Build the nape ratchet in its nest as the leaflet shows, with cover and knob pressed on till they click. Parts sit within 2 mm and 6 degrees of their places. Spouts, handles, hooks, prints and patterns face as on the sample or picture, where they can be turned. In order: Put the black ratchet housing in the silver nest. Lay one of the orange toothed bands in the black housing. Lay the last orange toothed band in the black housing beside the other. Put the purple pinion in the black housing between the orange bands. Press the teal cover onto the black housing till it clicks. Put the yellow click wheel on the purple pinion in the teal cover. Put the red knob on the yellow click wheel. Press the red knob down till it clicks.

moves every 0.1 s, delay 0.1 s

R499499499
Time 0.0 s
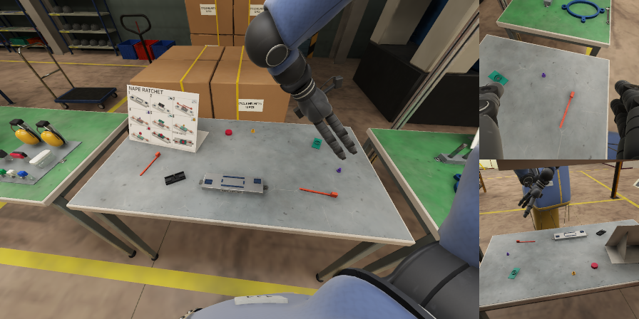C546 R575582361567574505507500400152t500408677i515590678m485590678e589442328

B500504497
B499514489
B497526478
B496538468
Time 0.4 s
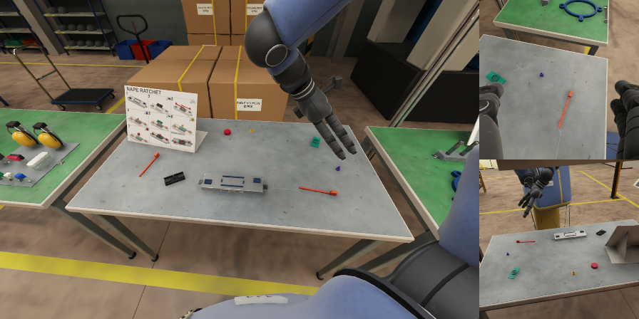C546 R574582361567574505507500400152t500408677i515590678m485590678e587442328

R497496496 B496549460
B496556454
B495560450
B495562449
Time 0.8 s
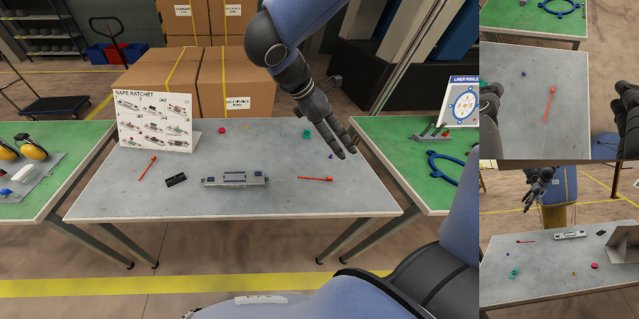C546 R574581361568574505507500400152t500408677i515590678m485590678e589442331

B496560451
B496555455
B496546462
B497535471
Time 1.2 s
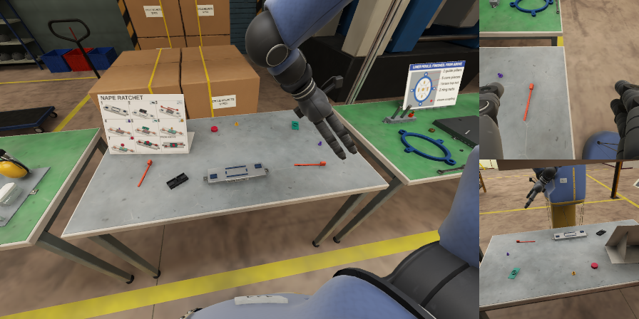C546 R575582361568574505507500400152t500408677i515590678m485590678e590443330

B498524480
B499511491
hold
hold
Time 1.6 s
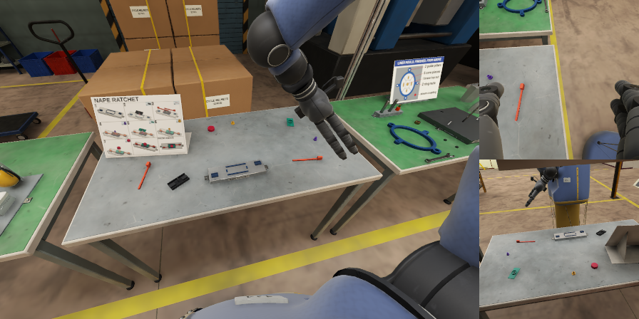C546 R576582361567574505507500400152t500408677i515590678m485590678e591443328

hold
hold
R491499498500500500500t500503500i500497500m500497500e495500502
R485501499499499501500t500512500i500489500m500489500e487498502
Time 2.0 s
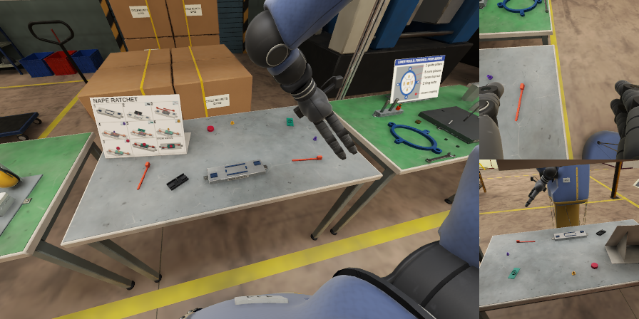C546 R574582361567574505507500400152t500408677i515590678m485590678e589442328

R474504500499499502500i500488500m500488500e477496503
R463506501498498503500t500510499i500489499m500489499e473500508
R454508501497497504500t500508499i500490499m500490499e473505512
R450509501497496505500t500507500i500489500m500489500e475507514
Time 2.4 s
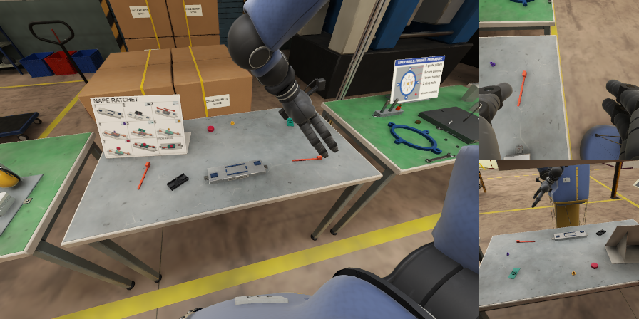C546 R562584362565576505510498401132t500422677i515576678m485576678e578441329

R448509501496496506500t500506500i500488500m500488500e478508514
R448509501495495507500t500506500i500488500m500488500e483509513
R448511501495494509500t500507500i500488500m500488500e487510513
R448511501495493509500t500508500i500488500m500488500e490510513
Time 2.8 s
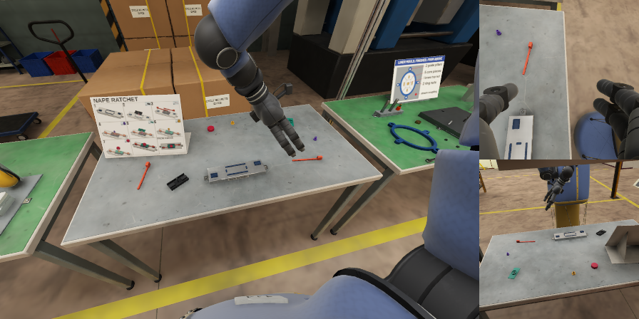C546 R539589363558581504518493402109t500430677i515562678m485562678e567444334

R448511501494492510500t500508500i500488500m500488500e491512514
R448511502494492510500t500509500i500488500m500488500e492512514
R448512502495493510500t500509500i500495500m500495500e493516517
R448512501496493510500t500510500i500495500m500495500e496522522
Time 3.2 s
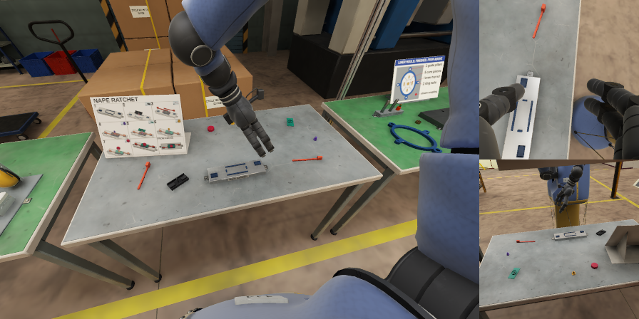C546 R516595364546588503530488405085t500440677i515548678m485548678e560448340

R448513501496492510500t500510500e496522522
R449514501496491510500t500510500e492519519
R449515501496491510500t500505500i500495500m500495500e489518517
R449515502497492511500i500499500m500499500e489518516
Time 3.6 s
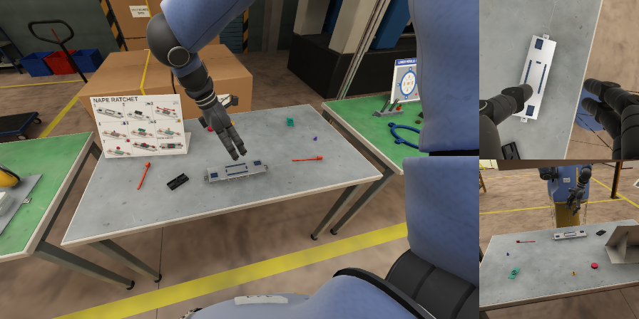C546 R493601364534594502543487411070t500452677i515545678m485545678e555456347

R449516502497492511500t500506499i500496499m500496499e489519516
R450517502497491510500t500502500i500501500m500501500e488521516
R451519502498491510500e486523517
R451520501498492510500e486524517
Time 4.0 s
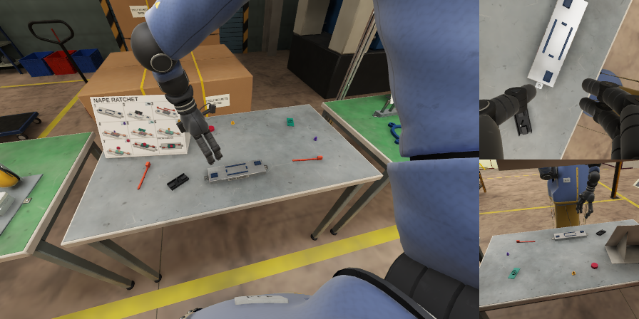C546 R471609366520598501556489418064t500456676i515542678m485542678e547463353

R452521501498493510500e484525516
R453524501499493509500i500501500m500501500e480526515
R454527502500494508500e476529515
R457531502500495506500e475530514
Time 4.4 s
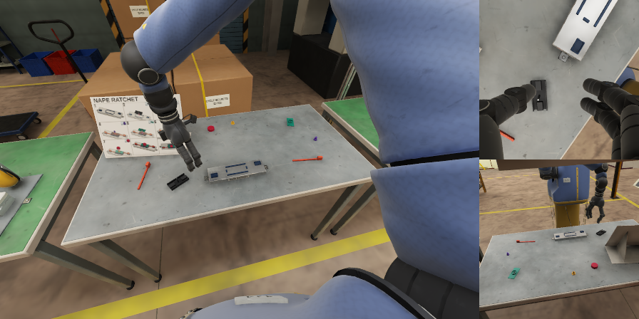C546 R453618366510600500564493424066t500455677i515543678m485543678e538473359

R464534501500496505500e476531513
R473534501500497504500e480530512
R483531501500498503500e487526511
R492526500501499502500
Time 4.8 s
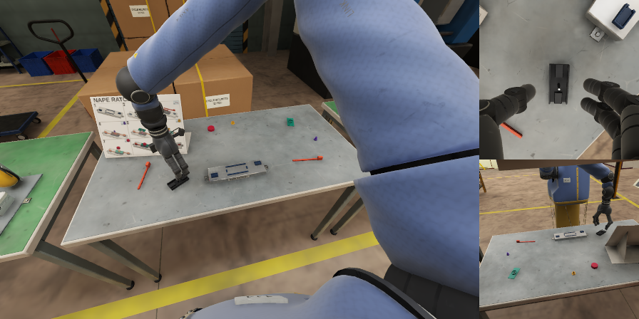C546 R436635367503600499570497428066t500455677i515544678m485544678e526485364

R497517499
R499509499
R500503499500500501500
R500502499
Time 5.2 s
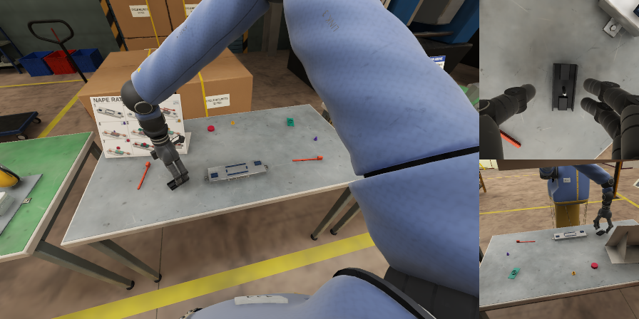C546 R434641367501600499570498429066t500455677i515544678m485544678e523491367

hold
hold
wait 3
R499498498
hold
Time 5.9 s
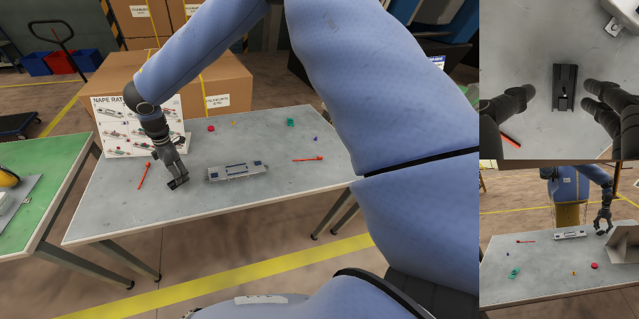C546 R435642368501600499570499429066t500455677i515544678m485544678e524492367

hold
hold
R500501495500499500500t500505500i500495500m500495500
R501503492
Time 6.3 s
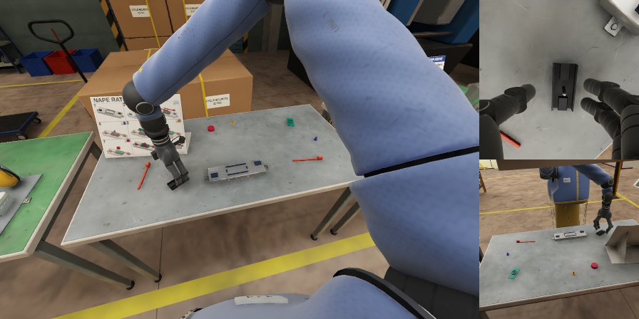C546 R434642367501600499570499429066t500455677i515544678m485544678e524492367

R501508493t500505500i500495500m500495500
R500512495t500505500i500495500m500495500
R500511497500499500500t500505500i500495500m500495500
R499506499t500505500i500495500m500495500
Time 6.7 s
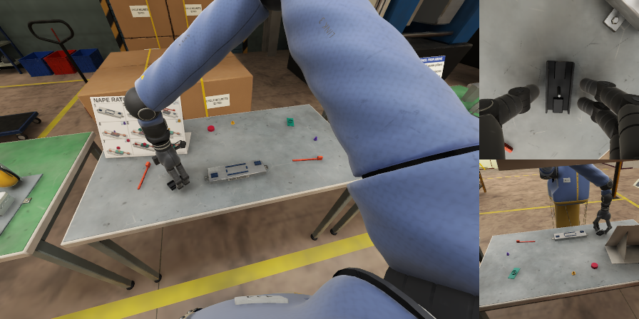C546 R435645365501600499571499429056t500460677i515538678m485538678e523494368

R499502499t500505500i500495500m500495500
Rt500505500i500495500m500495500
Rt500506500i500495500m500495500
Rt500505500i500495500m500495500
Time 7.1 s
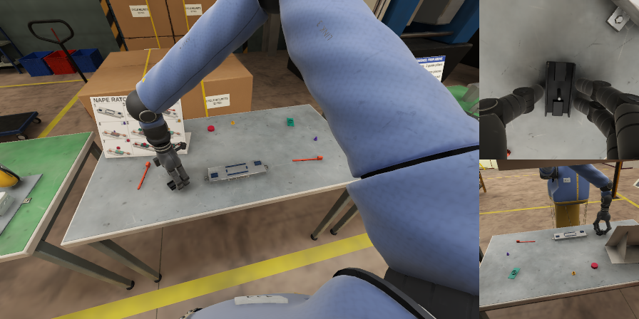C546 R435647365501600499571499430042t500467677i515532678m485532678e523496369

Rt500505500i500495500m500495500
Rt500501500i500499500m500499500
Rt500505498i500497499m500497499
Rt500509497i500495498m500495498
Rt500511497i500493498m500493498
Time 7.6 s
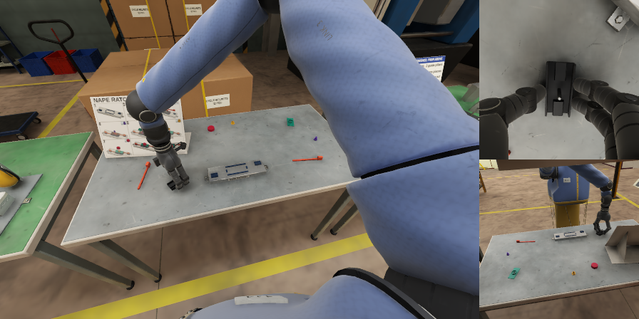C546 R435647365501600499571499430036t500470677i515529678m485529678e523496369

hold
Ri500492498m500492498
hold
R499498499
R500493499
R501486499501501500500
R506475500500503500500e510483495
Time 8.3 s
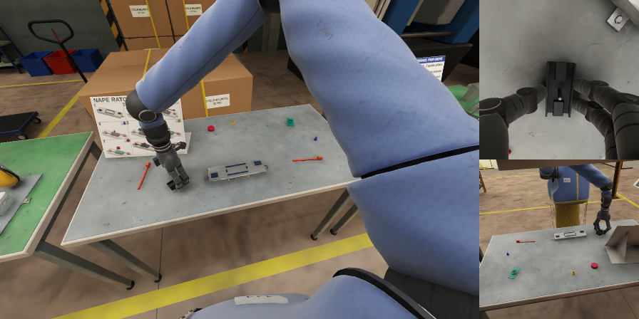C546 R435646365501600499571499430035t500471677i515529678m485529678e523495368

R515467502500505499500e520478495
R530470505500507499500e535482499
R542479508499510500500e546488503
R550489510499512500500e550494505
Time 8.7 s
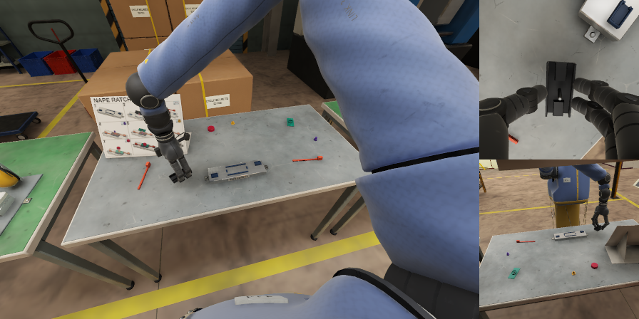C546 R440636366501600500567499426035t500471677i515529678m485529678e533487367

R552495511499514499500e551499505
R552499510499514499500e551503504
R552499510500514499500e551502502
R553499510500514499500e550502500
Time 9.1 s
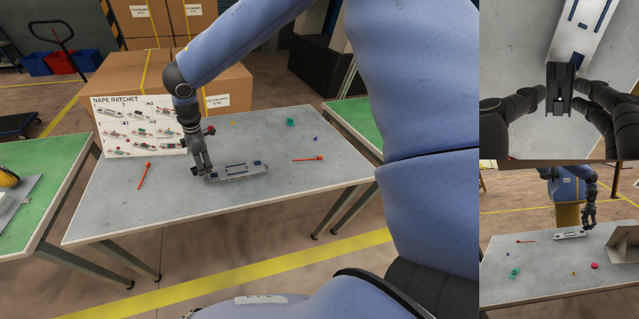C546 R462632371500600498552498414035t500471677i515529678m485529678e556485368

R552499510499513499500e552506499
R549501509499512499500e557521503
R544504509500511499500e551524503
R534509506500508499500e535518502
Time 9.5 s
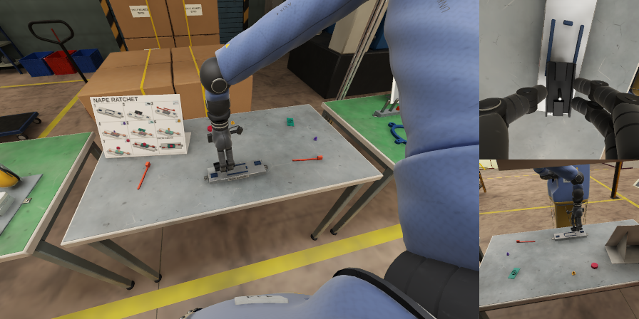C546 R488632376500600497531497405035t500471677i515529678m485529678e580488368

R522512504500505499500e524521504
R510510501500503499500e515523506
R503507500e508519506
R500504499e503511504
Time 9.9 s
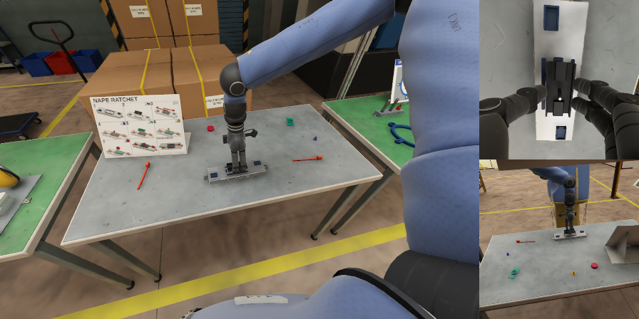C546 R499637378500600497523497403035t500471677i515529678m485529678e592497369

hold
R499500499
hold
hold
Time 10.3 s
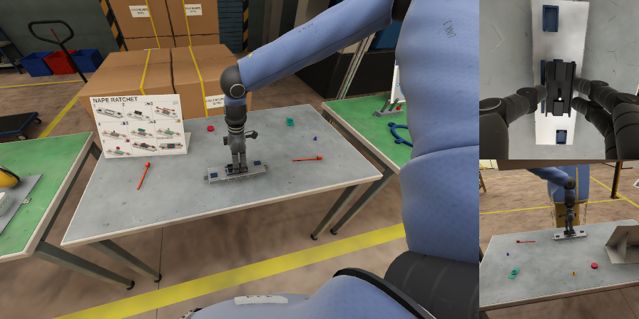C546 R499639378500600497522497403035t500471677i515529678m485529678e593499370

hold
hold
R498499499500499500500
R496499500501499500500
R496499500501499500500
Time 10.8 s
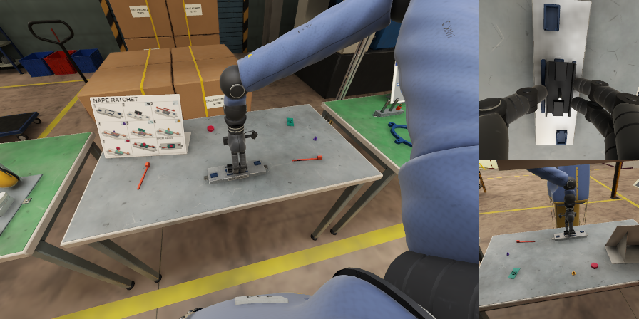C546 R499639378500600497523497403035t500471677i515529678m485529678e593499370

R497499499
R499500499
R499501499
R499502499
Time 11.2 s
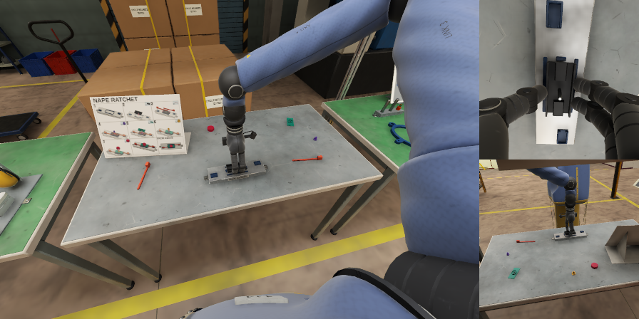C546 R498639379500600498523498403035t500471677i515529678m485529678e592500370

R499503499
R500503499
R500503498
R499503498
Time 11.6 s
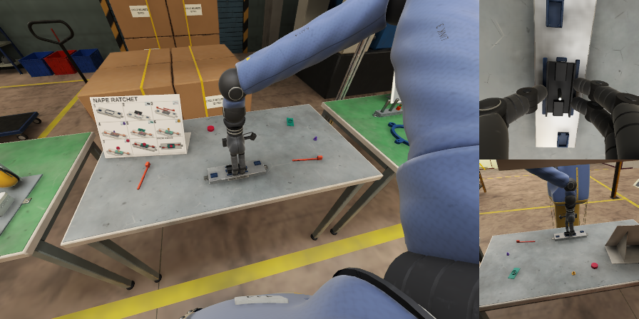C546 R498641379500600498523498403035t500471677i515529678m485529678e592501371

hold
R499499499
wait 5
R499498498t500506498i500495499m500495499
Rt500501500i500499500m500499500
R500497499t500499500i500501500m500501500
